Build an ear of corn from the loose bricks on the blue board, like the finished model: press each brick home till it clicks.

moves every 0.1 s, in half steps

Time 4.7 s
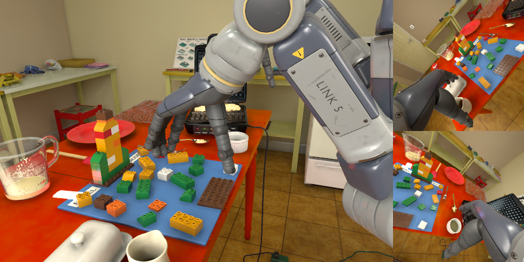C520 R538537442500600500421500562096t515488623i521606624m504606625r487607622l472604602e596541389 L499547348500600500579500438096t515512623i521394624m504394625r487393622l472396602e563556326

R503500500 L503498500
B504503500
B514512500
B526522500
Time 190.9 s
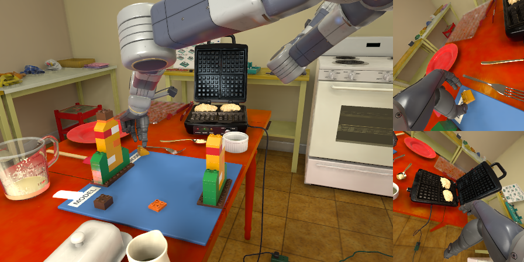C520 R590544526500600500422500562096t515488623i521606624m504606625r487607622l472604602e568529464 L452589466500600499551499414044t515482624i523424625m506424625r490460566l479461560e480506373

L501510499
hold
hold
hold
hold
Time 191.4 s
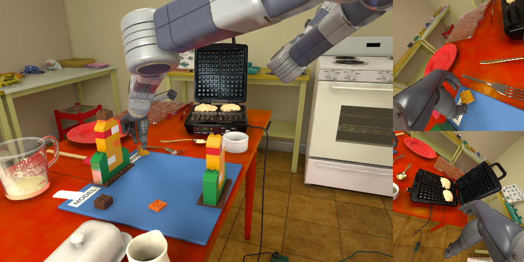C520 R590544526500600500422500562096t515488623i521606624m504606625r487607622l472604602e568529464 L452592466500600500550500413044t515482624i523424625m506424625r490460566l479461560e481507374

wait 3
L502496496
hold
hold
L502498496
hold
L502500496
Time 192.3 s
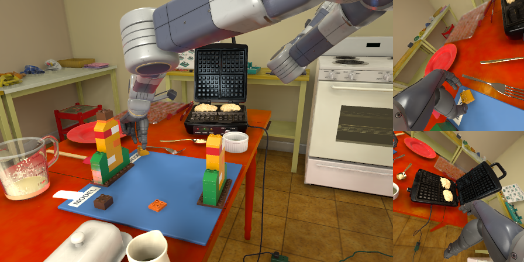C520 R590544526500600500422500562096t515488623i521606624m504606625r487607622l472604602e568529464 L452591466500600500550500413044t515482624i523424625m506424625r490460566l479461560e481507373

L504514496
L504528496
L504530496
L504522496
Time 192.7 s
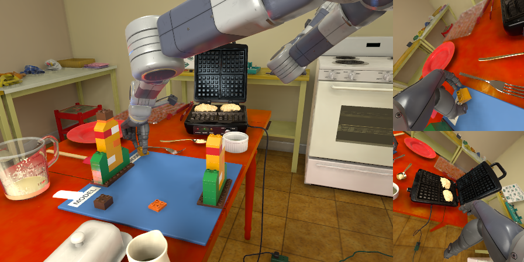C520 R590544526500600500422500562096t515488623i521606624m504606625r487607622l472604602e568529464 L452596466500600500550500413044t515482624i523424625m506424625r490460566l479461560e483510375

L502510496
hold
hold
L503498497t500496500i500504500m500504500
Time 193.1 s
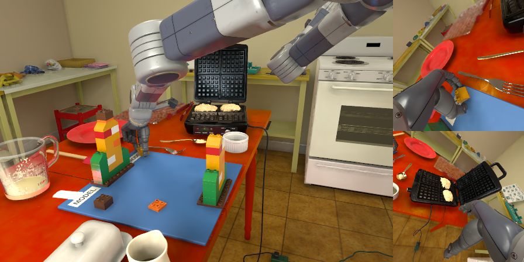C520 R590544526500600500422500562096t515488623i521606624m504606625r487607622l472604602e568529464 L452598466500600500550500413044t515482624i523424625m506424625r490460566l479461560e484511375

Lt500495500m500505500
Li500504500
Lt500496500i500504500m500505500
Lt500497500i500504500m500504500
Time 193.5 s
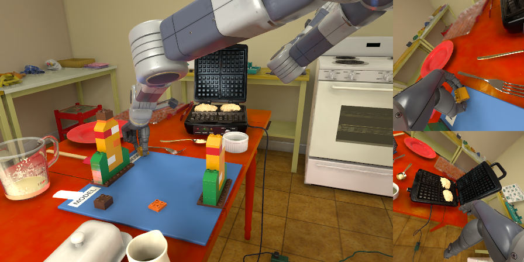C520 R590544526500600500422500562096t515488623i521606624m504606625r487607622l472604602e568529464 L452598466500600500550500413032t515477624i523430625m506430625r490460566l479461560e484511375

Lt500497500i500504500m500505500
Lt500496500i500504500m500505500
Lt500501500i500502500m501500500
Lt501484496i499506498m500506497r500500499l500500499
Lt503468489i498514496m499514494r500500497l501500497
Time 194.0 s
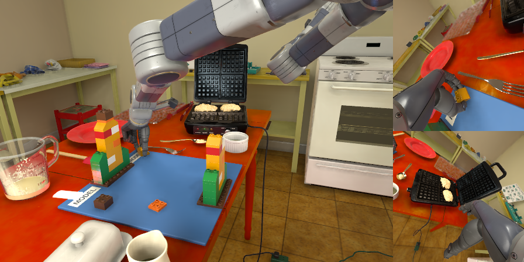C520 R590544526500600500422500562096t515488623i521606624m504606625r487607622l472604602e568529464 L452598466500600500550500413028t515476624i523433625m506433625r490460566l479461560e484511375

L502496496t505457480i498520493m499520491
L502480496t505459481r500500497l501499497
L504460496t504459481i497522492m499522490r500500497l501500497
L518438484500496500500i497522492l500500498
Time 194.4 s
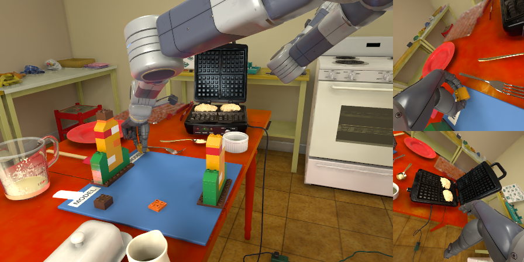C520 R590544526500600500422500562096t515488623i521606624m504606625r487607622l472604602e568529464 L452594466500600500550500413025t516473624i523433625m506433625r491460562l479461556e482509374

L535426465500492500500r499500497l500500498
L553436443500484500500
L569452430499478499500m501521491r500499497l500499498e467472438
L576458427499474499500e477488442
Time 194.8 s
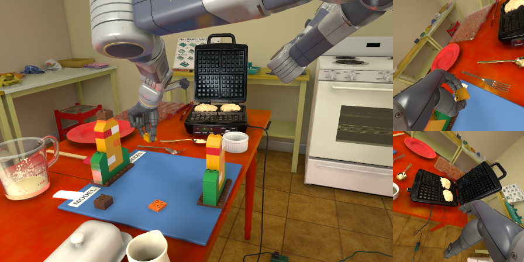C520 R590544526500600500422500562096t515488623i521606624m504606625r487607622l472604602e569529464 L461582457500600500557500418025t516473624i523433625m504434625r490460559l479461554e472498361

L578456425500472500500e483490453
L578458425500472500500r499499498l500499499e489490464
L578458425499472499500e492492474
L579458424497472500500e496496487
